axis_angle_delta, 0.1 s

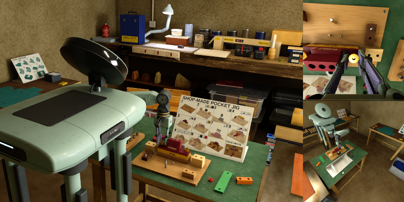R 579 -69 941, -1 0 -100, -7 100 0, 25. Base. Camera -629 -658 1691, 82 45 -36, 49 -87 2

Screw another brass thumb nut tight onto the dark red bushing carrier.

position: 0.1 0.0 0.0; rotation: -0.01 -0.01 -1.00 27.5; gripper: 1.6
base: 0.0 0.0 0.0
